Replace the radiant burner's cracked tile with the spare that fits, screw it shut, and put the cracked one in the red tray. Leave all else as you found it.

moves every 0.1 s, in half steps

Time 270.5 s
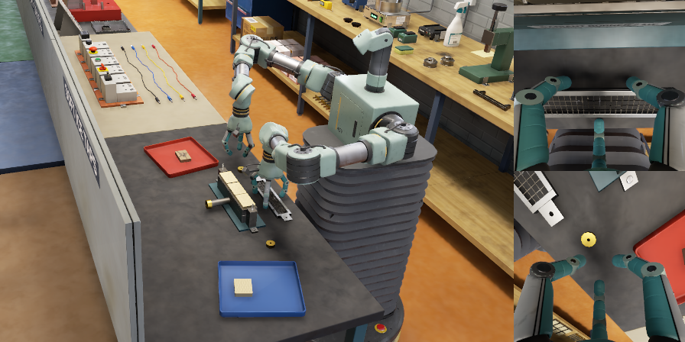C531 R500760720500600500420500560045t500469646i526515646m474515647e507684788 L528774668500600500420500560088t500550647i546474647m455474647e547703601

Lt500488500i490506500m510506500
Lt500488500i490506500m510506500
Lt500495500i490506500m509506500
Lt500499499i498501499m503502499
Lt500497498i496501499m508505498
Lt500492498i493502498m512508497
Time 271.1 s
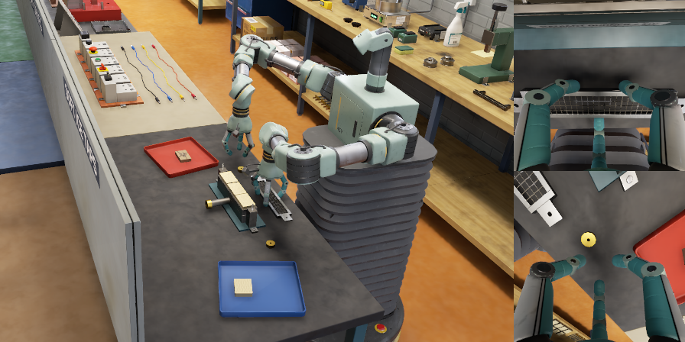C531 R500761720500600500420500561045t500469646i526515646m474515647e507684788 L528774668500600500420500560070t500541647i536480647m461477647e547703601

L501492498t500491498i492503498
L503480499t500491498i490504498m514510497
L503466499
L503454499t500492499i492502499m513510498
L503458499i492500499
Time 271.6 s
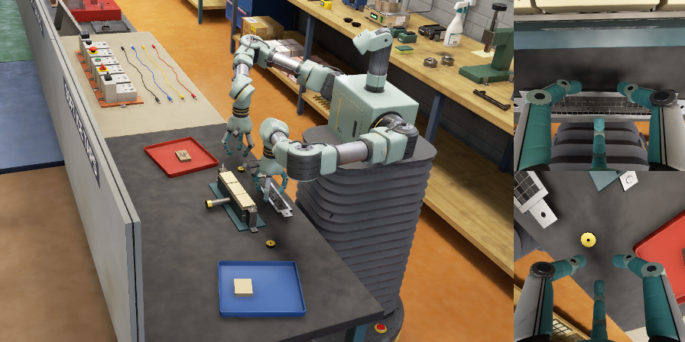C531 R500761720500600500420500560045t500469646i526515646m474515647e507684788 L528770668500600500420500560065t500538646i534482646m461477646e548700601

L503472499
hold
hold
hold
L499478497
L495458497i492499499m513510497
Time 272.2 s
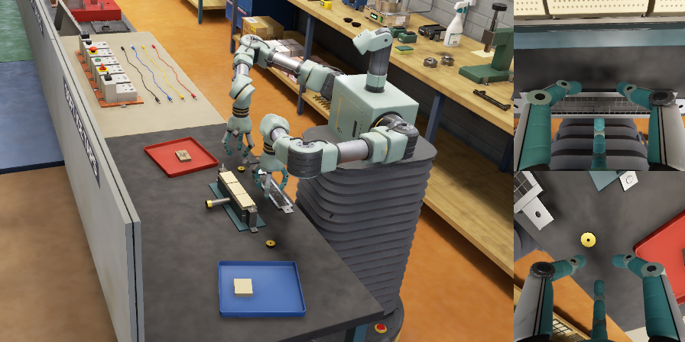C531 R500761720500600500420500561045t500469646i526515646m474515647e507684788 L527766667500600500420500560065t500537646i533481646m460477647e548698601

L488428493500498500500
L481414489
L456414480i493505498m515508497
L431428467501498498500
L408456459
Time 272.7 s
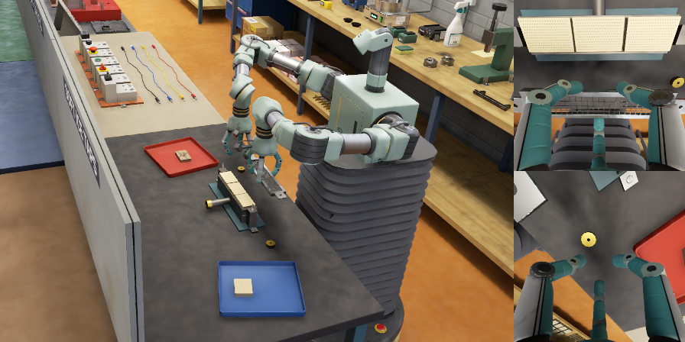C531 R500760720500600500420500561045t500469646i526515646m474515647e507684788 L518750664501600500419500559064t500537646i533483645m461476647e549686601

L400480454501496498500i492501498
L405500457i492500499m513510497
L418508462
L441512471
L463514481
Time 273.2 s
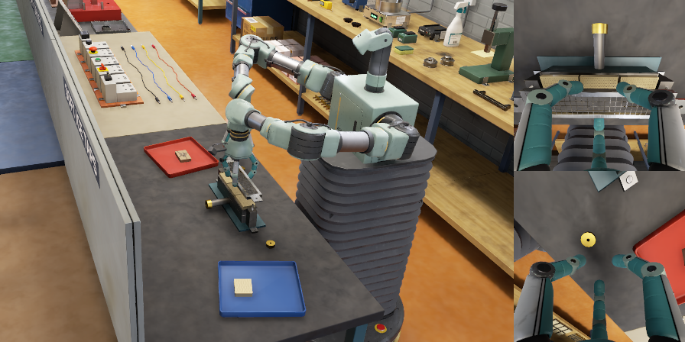C531 R500761720500600500420500560045t500469646i526515646m474515647e507684788 L500750655502600501419501558064t500537646i533483646m461477647e548685604

L483510490
hold
L501498498501498503500i492499498m513511497
hold
hold
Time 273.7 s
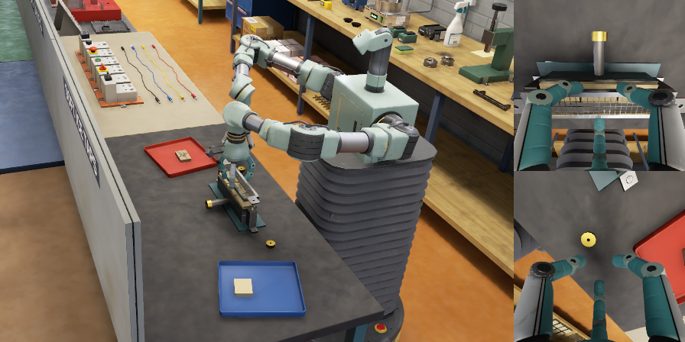C531 R500760720500600500420500560045t500469646i526515646m474515647e507684788 L498752655501600501418500557064t500537646i532483645m460478647e547686604

hold
Li494502499m515508497
hold
hold
L501500498500504500500
L499504497
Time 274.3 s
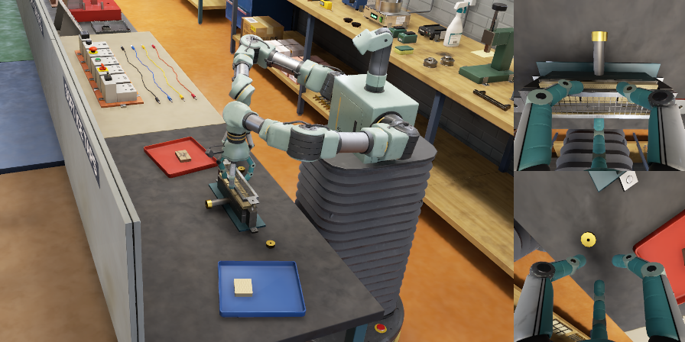C531 R500761720500600500420500561045t500469646i526515646m474515647e507684788 L498752655501600501418500557064t500537646i533484645m461477647e547686604

L498508499501504498500
L501508498i492501498m513510497
L503508499
L503508499
L503508499
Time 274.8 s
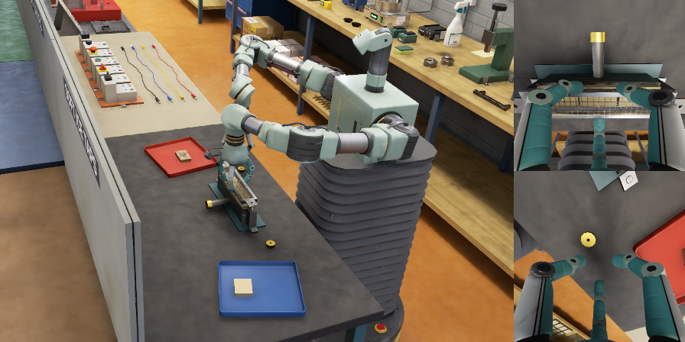C531 R500761720500600500420500561045t500469646i526515646m474515647e507684788 L497754655501600501419500559063t500537646i532484645m461477647e547688605

L503508499
Li493500499
hold
hold
L503506499
L503514499
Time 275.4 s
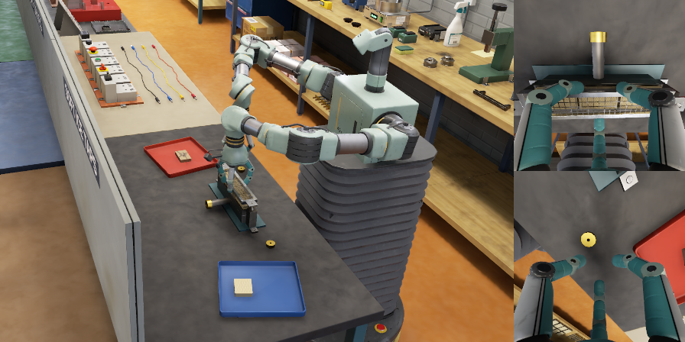C531 R500761720500600500420500560045t500469646i526515646m474515647e507684788 L497755655502600501419501559063t500537646i532484645m460477647e547689605

L503520499
L503516499t500495499i495499500m510508499
Lt500499500i499499500m503503500
L504510498t500501500i501499500m499500500
Lt500503500i503498500m498499500
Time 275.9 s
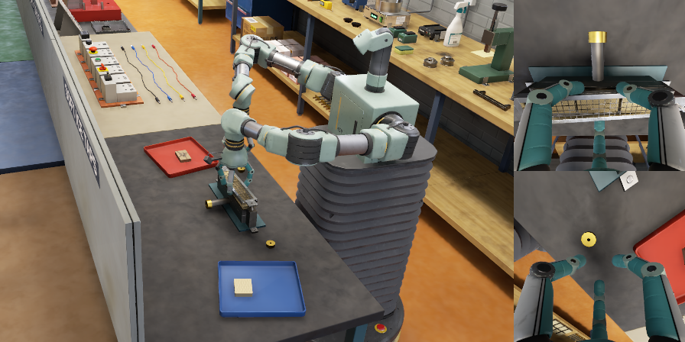C531 R500760720500600500420500560045t500469646i526515646m474515647e507684788 L497758655501600501419500559064t500537646i532484645m459477647e546691605

Lt500504500i504498500m498498500
Lt500505500i504497500m497498500
Lt500512500i510493501m493496500
Lt500510500i509493501m495497500
Li507494501m499499500
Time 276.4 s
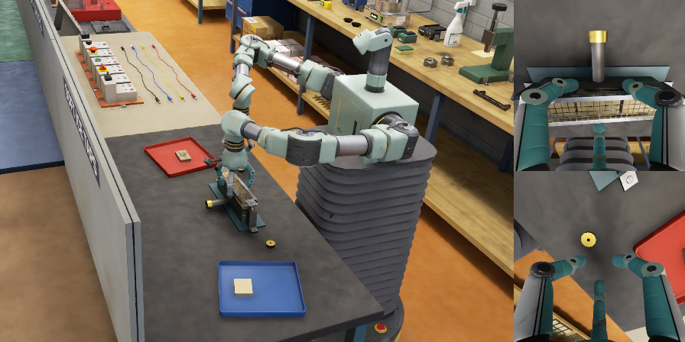C531 R500761720500600500420500560045t500469646i526515646m474515647e507684788 L497759655501600501419500559080t500546646i539479646m454474647e546691604

Lm503501500
Lm503502500
hold
hold
L504492500496500500500
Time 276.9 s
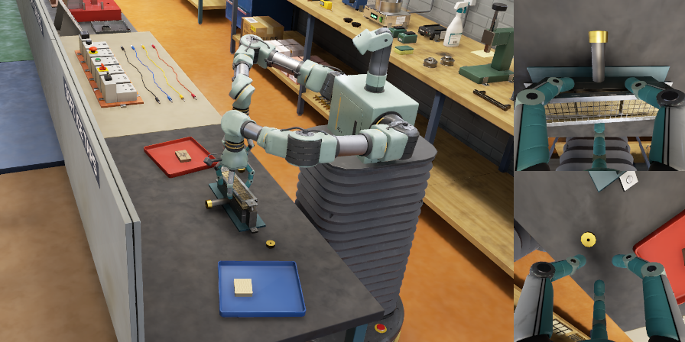C531 R500761720500600500420500561045t500469646i526515646m474515647e507684788 L497759655501600501419500559086t500551646i543475646m455475647e546691604

L504488500489502498500
L504484500486502497500
L504486500488502498500
L504490500492500498500
hold
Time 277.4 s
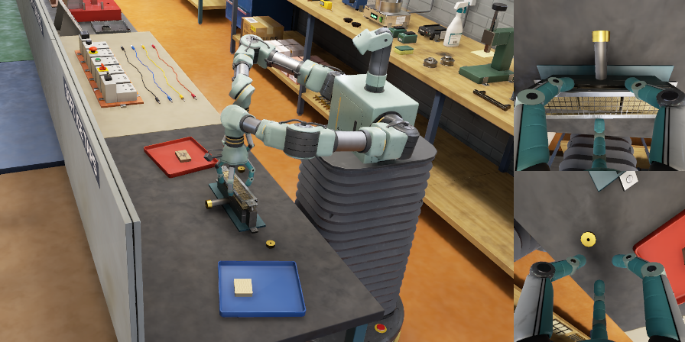C531 R500761721500600500420500561045t500469646i526515646m474515647e507684788 L498757655503600493420507560086t500551646i543475646m456475647e545687608

hold
Lt500496500i496502500m504502500
Lt500488500i489506500m511506500
Lt500488500
Lt500489500i491505500m510506500
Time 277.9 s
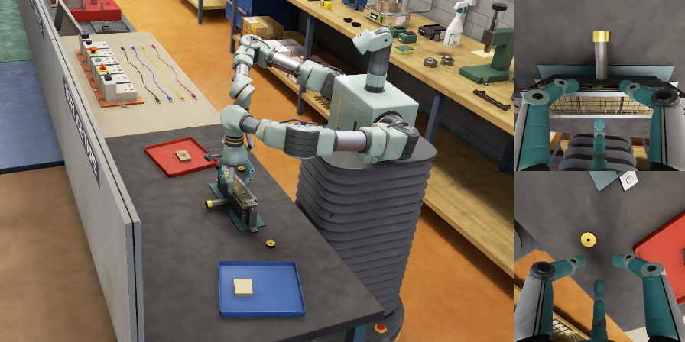C531 R500761720500600500420500560045t500469646i526515646m474515647e507684788 L498757655503600493420507559070t500542646i536480646m461477647e545687609

Lt500501500i498500500m503502499
Lt500498499i495501499m509506498
Lt500495498i491503498m513508497
L504494498502500501500m512507497
L505490499503498502500t500491498i489505497m514508497
L506486497t500491499i490504498
L505486499503498502500
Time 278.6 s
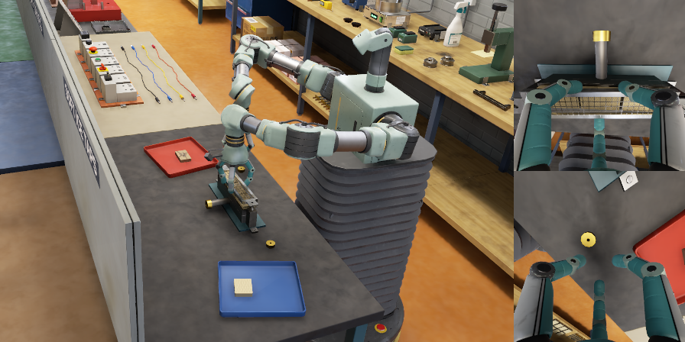C531 R500761720500600500420500560045t500469646i526515646m474515647e507684788 L498756654503600494419506559065t500540646i533483645m462478647e545687608

Li491501499
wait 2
L504496498
hold
Li491500498m513510497
hold
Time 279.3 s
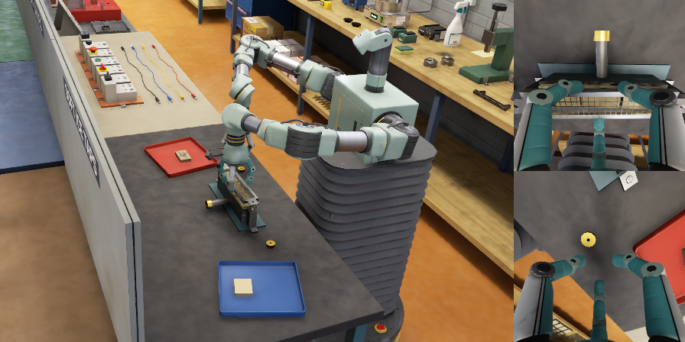C531 R500761720500600500420500561045t500469646i526515646m474515647e507684788 L498755654502600495419505559064t500539646i532483646m461478647e546687607

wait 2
L502498501501500503500i492503498m515508497
hold
L502500501
L503502499502500501500
L503502499503500502500
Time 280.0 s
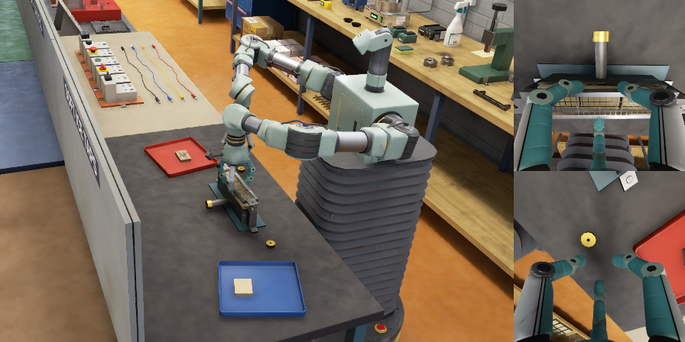C531 R500761720500600500420500560045t500469646i526515646m474515647e507684788 L498755654501600496419504558064t500539646i532484646m462477647e546687607

L504502498
L504504498505500503500i491501498m513510497
L504504498
hold
L503498499502500501500
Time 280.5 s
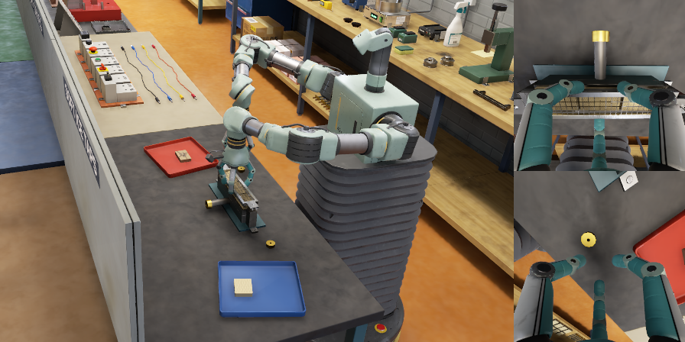C531 R500761720500600500420500560045t500469646i526515646m474515647e507684788 L498757654500600498419501558064t500539646i532485645m461477647e547689605

hold
Li492500498
hold
L503498499
L503506499
L503514499502500501500t500495499i494500499m510507498
L503514499t500498500i498500500m504503500
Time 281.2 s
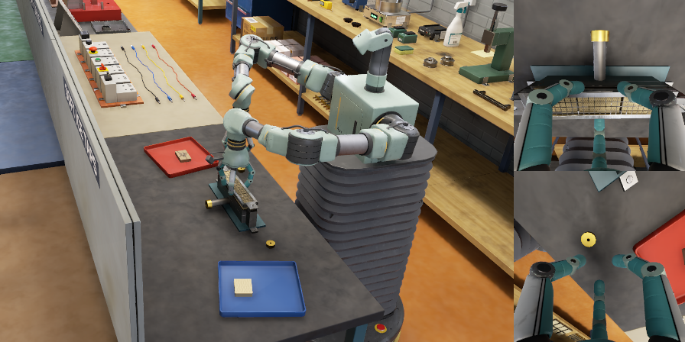C531 R500761720500600500420500560045t500469646i526515646m474515647e507684788 L498759654500600499419500558064t500539646i532485645m461477647e547690604

Lt500501500i501500500m499500500
Lt500502500i502499500m498499500
Lt500503500i503498500m498499500
Lt500504500i504497500m497498500
Lt500511500i510493501m493496500
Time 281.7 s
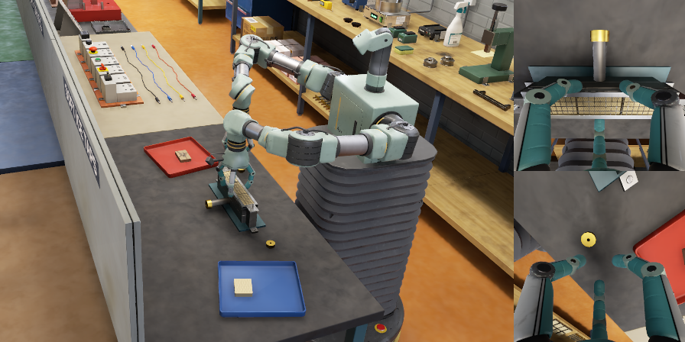C531 R500761720500600500420500560045t500469646i526515646m474515647e507684788 L498759654499600500419500558072t500543646i535483645m457475647e547691604

Lt500509500i509492501m495497500
Lm498499500
Lm502501500
hold
Li501499500
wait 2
R507502492500494500500 L504478498
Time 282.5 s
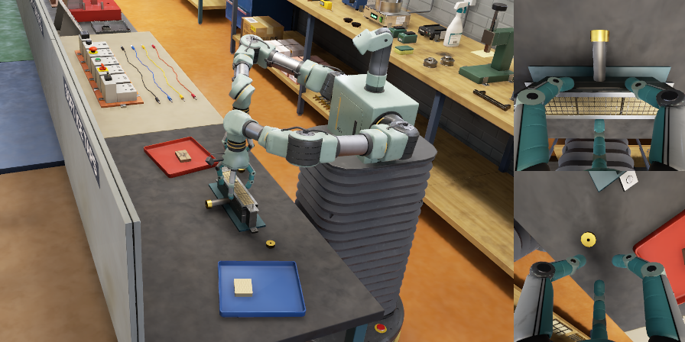C531 R500761720500600500420500560045t500469646i526515646m474515647e507684788 L498759654499600500419500558086t500551646i544475646m455474647e547691604

R509508484500486500500 L506458494500498500500t500496500i496502500m503502500
R515514474500476500500 L516440477502488501500t500488500i489506500m510506500e517472478
R516518468500468500500 L528440456502476501500t500488500m510506500e527476460
R517520466500466500500 L542456432500466500500t500488500i489506500m510506500
R517518466500468500500 L551474414500460500500t500489500i491505500m511506500
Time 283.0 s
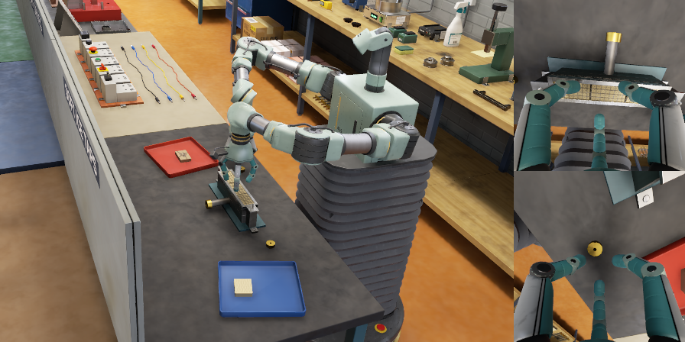C531 R502764715500600500411500546045t500469646i526515646m474515647e504685783 L501749648499600500413499549063t500539647i534481647m465480647e551686598

R513514473500474500500 L559492405501458498500t500497499i496502499m505502499
R511510481500482500500 L560498403501456498500t500498500i498501500m503501500
R506504490 L560498403501456498500t500498500i498501500m502501499
R504500498500496500500 L560498403500456500500t500494499i494504498m507504498
L560498403500456500500t500499500i499500500m501501500
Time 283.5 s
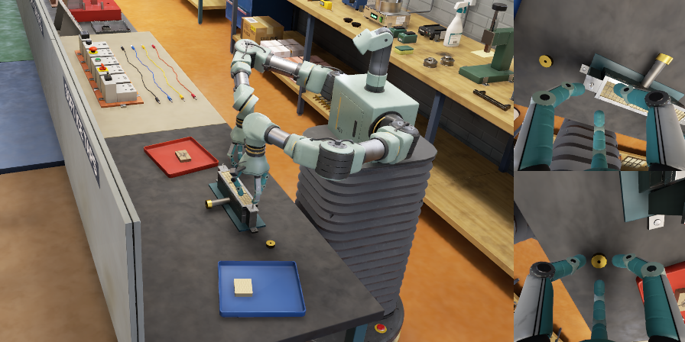C531 R503767711500600500406500534045t500469646i526515646m474515647e502686778 L514748627499600501402499518048t500531646i528484646m472484646e567686580

L559500405498458499500t500497499i495503499m505503499
L557504408499458497500t500502501i502499501m498499501
L554514413501458498500t500498500i497502500m503502500
L545534429500456500500t500501501i502499501m498499501
L535556444500456500500
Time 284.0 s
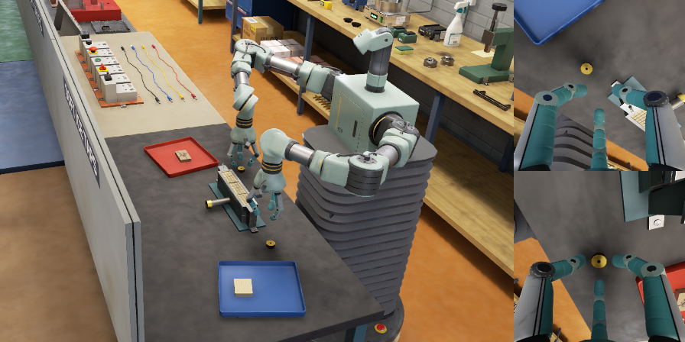C531 R503766711500600500406500534045t500469646i526515646m474515647e502686779 L526751608500600501401500485043t500530646i525486646m475485646e584689567

L525570461498460499500
L518572473500466500500
R502498501 L512560484500476500500
L508542491500482500500
L505522496
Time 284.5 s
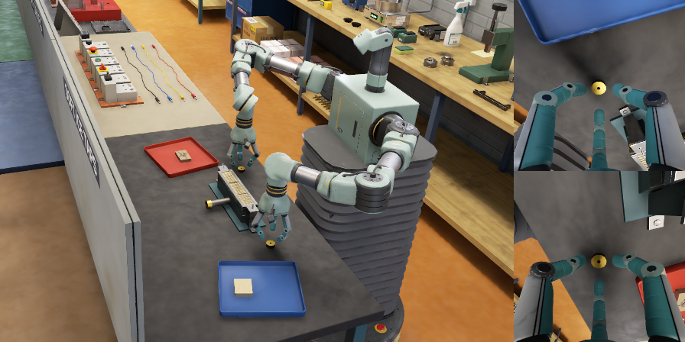C531 R503766711500600500406500534045t500469646i526515646m474515647e502686779 L529765601500600501407500462046t500531647i527485646m473484647e589699564

hold
hold
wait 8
R501498503 L501496503
L500496504
hold
